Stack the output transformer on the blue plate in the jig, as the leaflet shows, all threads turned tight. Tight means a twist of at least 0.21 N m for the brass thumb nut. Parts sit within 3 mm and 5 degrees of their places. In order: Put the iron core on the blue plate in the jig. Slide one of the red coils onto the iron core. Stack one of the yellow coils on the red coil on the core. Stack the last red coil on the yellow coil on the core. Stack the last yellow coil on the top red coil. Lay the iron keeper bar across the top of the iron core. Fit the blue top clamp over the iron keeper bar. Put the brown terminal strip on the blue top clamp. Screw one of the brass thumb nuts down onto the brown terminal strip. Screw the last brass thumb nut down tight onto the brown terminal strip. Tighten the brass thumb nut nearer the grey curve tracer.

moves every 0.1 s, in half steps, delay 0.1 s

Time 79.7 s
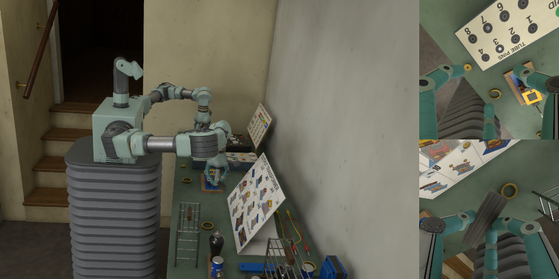C521 R521686606501600499414500449019t500470647i508508642m493508643e507616541 L503683729500600500600500505081t500548646i542475646m458476647e443633765

R483502639502524499500
R483502639503524497500
R482504637503524497500
R482502637502526496500
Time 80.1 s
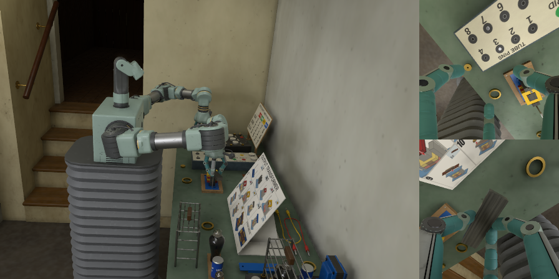C521 R519688630501600499407501462019t500470647i508508642m493508643e512618563 L503683729500600500600500505081t500548646i542475646m458476647e443633765

R483502636502526499500
R482502637502526499500
R482502637502526499500
R482502635503524497500
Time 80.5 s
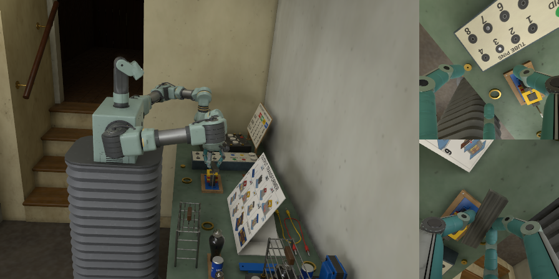C521 R517689653502600499403501476019t500470647i508508642m493508643e511621586 L503683729500600500600500505081t500548646i542475646m458476647e443633765

R482502632503524497500
R485510616503522497500
R487520594502518499500
R491540562500512497500
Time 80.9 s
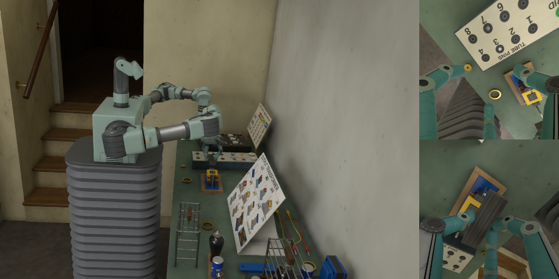C521 R514691675502600500401502490019t500470647i508508642m493508643e505624606 L503683729500600500600500505081t500548646i542475646m458476647e443633765

R494564534
R496574514
R497570503
R497548500
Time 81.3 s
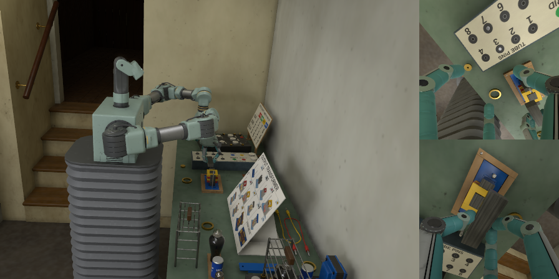C521 R514701681503600499400503494019t500470647i508508642m493508643e503632612 L503683729500600500600500505081t500548646i542475646m458476647e443633765

hold
R497506497
hold
hold
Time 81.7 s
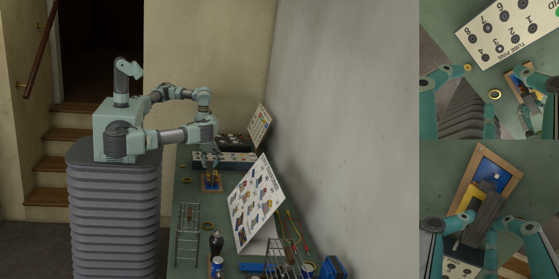C521 R514706681503600500400503494019t500470647i508508642m493508643e503634612 L503683729500600500600500505081t500548646i542475646m458476647e443633765

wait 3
R496494495
hold
hold
R496494495
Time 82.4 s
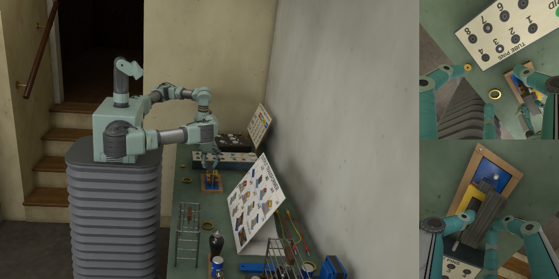C521 R514706681503600500400503494019t500470647i508508642m493508643e503634612 L503683729500600500600500505081t500548646i542475646m458476647e443633765

hold
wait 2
R512500498499502498500
R522504498496504498500
R524510498
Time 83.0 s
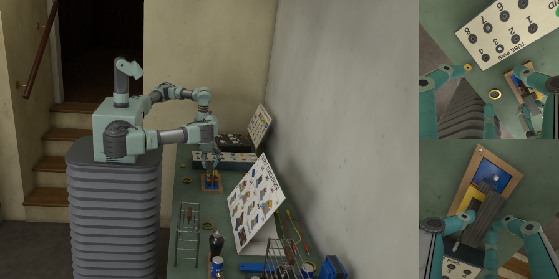C521 R515706681503600499400503494019t500470647i508508642m493508643e503634612 L503683729500600500600500505081t500548646i542475646m458476647e443633765

R519512497496504498500
R509512498
R503512497
hold
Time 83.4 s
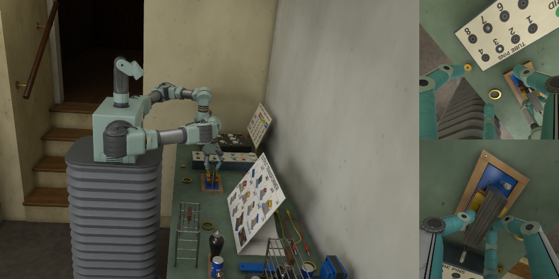C521 R518709681504600497400504496019t500470647i508508642m493508643e501636615 L503683729500600500600500505081t500548646i542475646m458476647e443633765

R497502497
hold
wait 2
R497496497500500500500t500514495i500495499m501493498
R497492497t500501500i499500500m501500500
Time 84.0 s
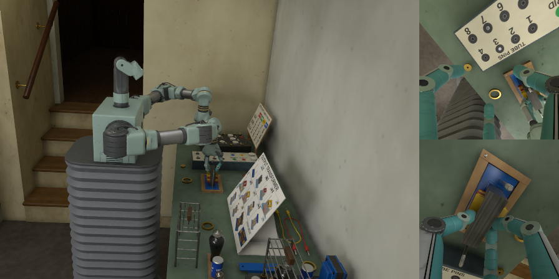C521 R518710681504600497400504496019t500470647i509508642m493508643e501637615 L503683729500600500600500505081t500548646i542475646m458476647e443633765

R498474494t500498500i501501500m499501500
R498452488500502500500t500497500i503501500m497501500
R506436469500508500500t500497500i504501500m496501500
R514432444500516500500t500493500i513506502m487505502
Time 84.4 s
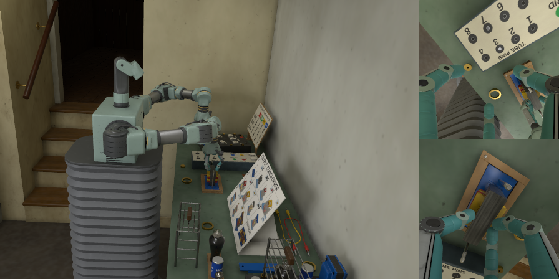C521 R518706680504600497400504497023t500467647i510509643m492510643e502633613 L503683729500600500600500505081t500548646i542475646m458476647e443633765

R525440411503524500500t500485500i522511503m476511503
R532446385503532500500t500488500i522510503m476511503
R538454370503536500500t500495500i516507502m482508502e543478373
R540456363501538502500t500502500
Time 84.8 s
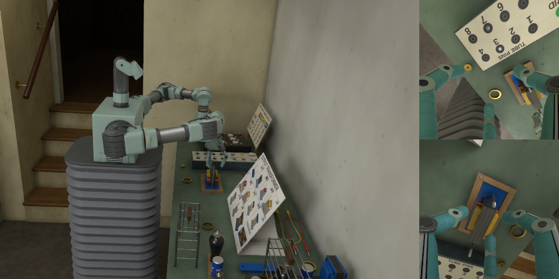C521 R523697667504600497401504511063t500454647i531519646m470519646e509626596 L503683729500600500600500505081t500548646i542475646m458476647e443633765

R540458363501540502500i504502500
R540458363500540500500m498500500
R537458363500540500500
R538458362502538499500
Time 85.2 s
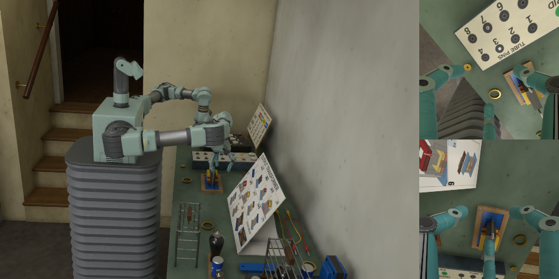C521 R529690644503600498406504533069t500457647i536521646m464521647e512622574 L503683729500600500600500505081t500548646i542475646m458476647e443633765

R538458362503538500500
R538460362503538500500i501500501
R540460363501538502500
R540458363500540500500
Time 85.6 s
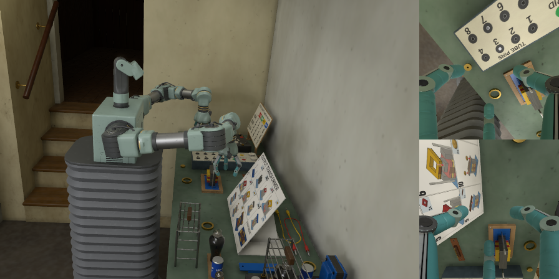C521 R536684621503600499415503553070t500457647i537522647m463521647e511619553 L503683729500600500600500505081t500548646i542475646m458476647e443633765

R540458363500540500500
R540458363500540500500
R540460363501538502500
R540460363501538502500
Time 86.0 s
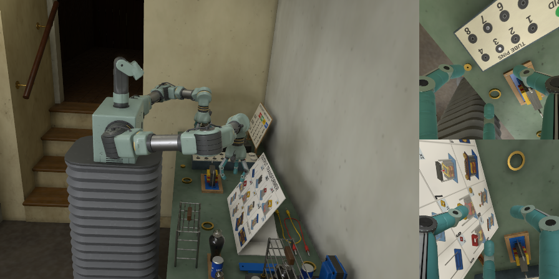C521 R543677599502600499429503571070t500457647i537522647m463521647e505615537 L503683729500600500600500505081t500548646i542475646m458476647e443633765

R538460362501538502500
R540458363500540500500
R540458363500540500500
R540458363500538500500
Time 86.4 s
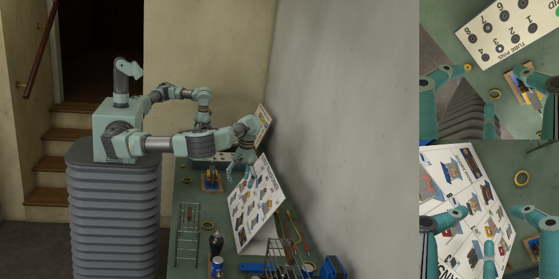C521 R549671579501600499444501583070t500457647i537522647m463521647e500613527 L503683729500600500600500505081t500548646i542475646m458476647e443633765

R540460363500538500500
R540460363500538500500
R540460363500540500500
R540460363500538500500
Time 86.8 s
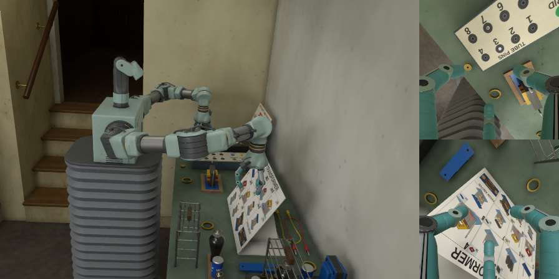C521 R557664554501600500466501594070t500457647i537522647m463521647e494610519 L503683729500600500600500505081t500548646i542475646m458476647e443633765

R538470367500538500500
R534488378500534500500
R528526399500530500500
R520566424500522500500
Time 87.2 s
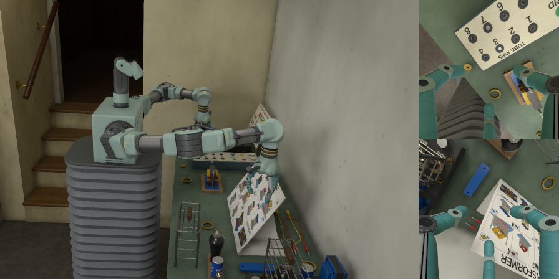C521 R562660535500600500485500599070t500457647i537522647m463521647e494609518 L503683729500600500600500505081t500548646i542475646m458476647e443633765

R512606451500514500500
R505628472
R501640489
R497644497
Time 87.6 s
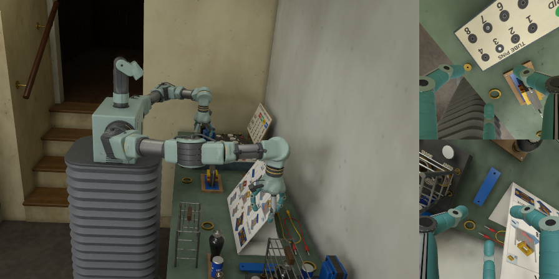C521 R566677524499600500495500600070t500457647i537522647m463521647e495621516 L503683729500600500600500505081t500548646i542475646m458476647e443633765

R496644501
R496644501
R497640500
R497630500
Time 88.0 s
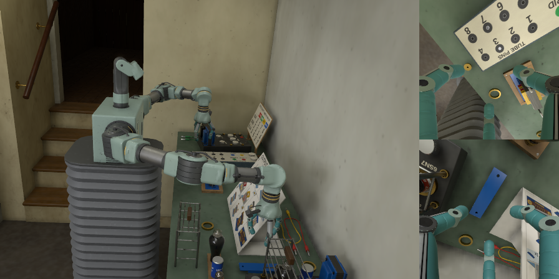C521 R566702524500600500495500600070t500457647i537522647m463521647e496635515 L503683729500600500600500505081t500548646i542475646m458476647e443633765

R497606500
R496576501
R496542501
hold
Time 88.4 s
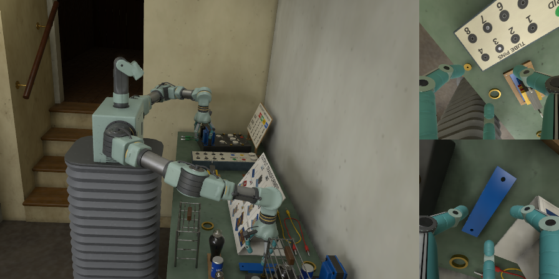C521 R566718524500600500495500600070t500457647i537522647m463521647e497643517 L503683728500600500600500505081t500548646i542475646m458476647e443633765

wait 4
R497498500
R498498501
hold
hold
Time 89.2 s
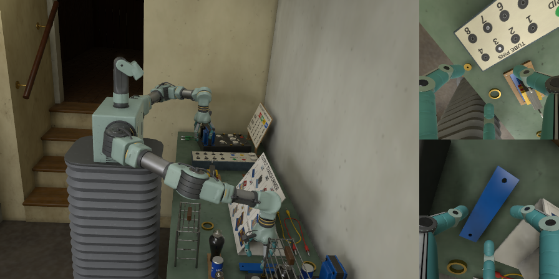C521 R566721524500600500495500600070t500457647i537522647m463521647e497644518 L503683729500600500600500505081t500548646i542475646m458476647e443633765

hold
R494514499
R493532498
R493546498
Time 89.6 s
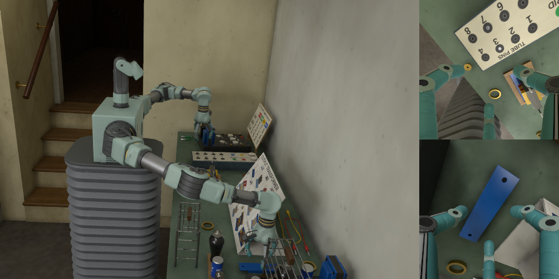C521 R566723524500600500495500600070t500457647i537522647m463521647e497645518 L503683729500600500600500505081t500548646i542475646m458476647e443633765

R494546499
R496530501
hold
R497502500 L496498498
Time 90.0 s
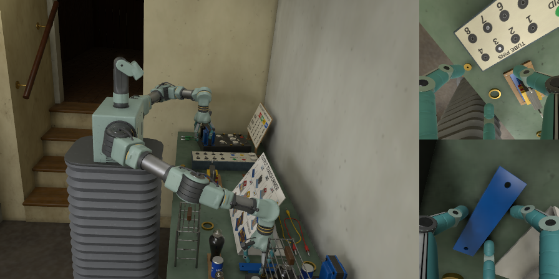C521 R565729524500600500495500600070t500457647i538522647m463521647e497649519 L503683729500600500600500505081t500548646i542475646m458476647e443633765

Rt500505500i496498500m504498500
Rt500506500i495497500
Rt500506500m505497500
Rt500506500i495497500m505497500
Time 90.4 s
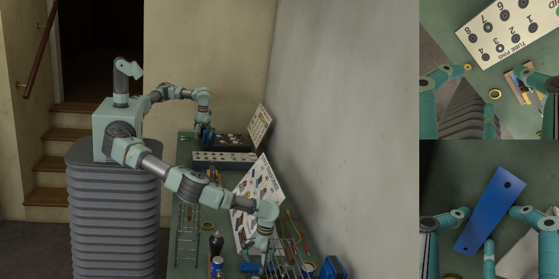C521 R565729525500600500495500600063t500461647i535520647m466520647e497649519 L503683728500600500600500505081t500548646i542475646m458476647e443633765

Rt500501500i495497500m505497500
Ri495497500m505497500
R497498500499500498500i495497499m500500499
Ri495497499
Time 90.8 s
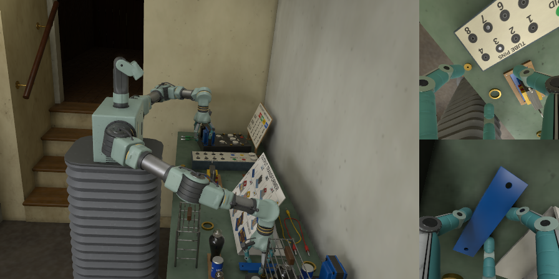C521 R565729525500600500495500600055t500463647i530518647m471517647e497649519 L503683728500600500600500505081t500548646i542475646m458476647e443633765

Ri495497500
Ri496497500m499500500
Rt500504499i498499499m502499500
Rt500508498i494496498m507496499
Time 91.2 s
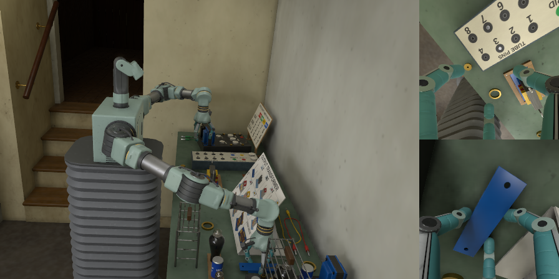C521 R565729524500600500495500600054t500462647i527516647m469518646e497649519 L503683728500600500600500505081t500548646i542475646m458476647e443633765

Rt500512496i489493495m512493496
Rt500513496i488491495m512492496
Rt500514497i490491496m510492497
Rt500514497i493490497m506492498
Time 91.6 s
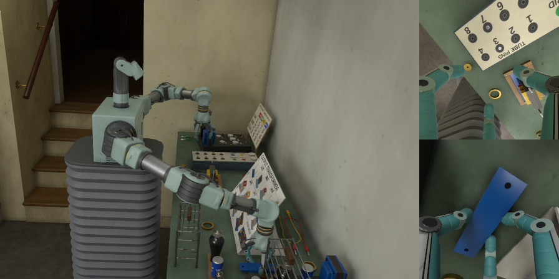C521 R565729524500600500495500600043t500465647i521516645m478516645e497649519 L503683728500600500600500505081t500548646i542475646m458476647e443633765

Rt500513497i495490497m503491498
Ri496489497
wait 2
Ri497489497m502491498
hold
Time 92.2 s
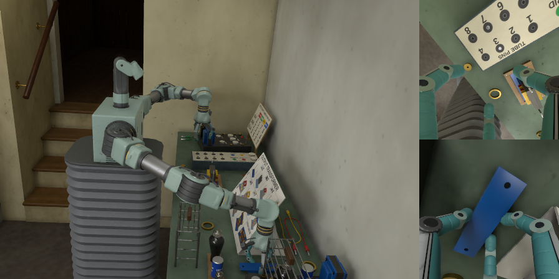C521 R565729524500600500495500600043t500464647i521515645m477515645e497649519 L503683728500600500600500505081t500548646i542475646m458476647e443633765

hold
Ri498489498m501490498
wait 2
R497478500
R496452498i499488497m500491498
R494416499 L497496497
R494388502
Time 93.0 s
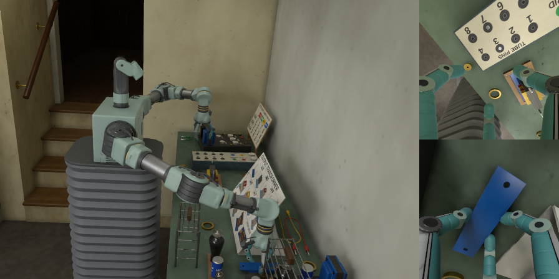C521 R565726524500600500495500600044t500463647i522514645m477515645e497646517 L503683728500600500600500505081t500548646i542475646m458476647e443633765

R493366504
R493358504
R491356502t500515495i498490498m500491499
R491356502
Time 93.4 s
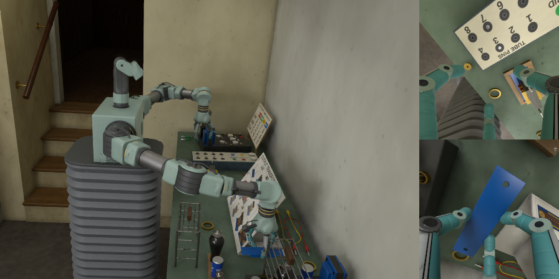C521 R565708525501600500495500600044t500463647i522513645m477514645e495637514 L503683728500600500600500505081t500548646i542475646m458476647e443633765

R487358506
R481362511
R464380519 L497498500
R446404529
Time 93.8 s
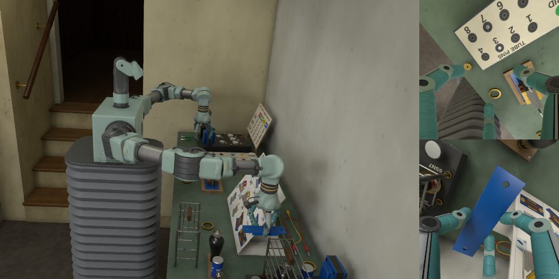C521 R563682526501600500495500600044t500463647i521513645m477514645e492621512 L503683728500600500600500505081t500548646i542475646m458476647e443633765

R419440544
R400470558
R383492566
R379500570
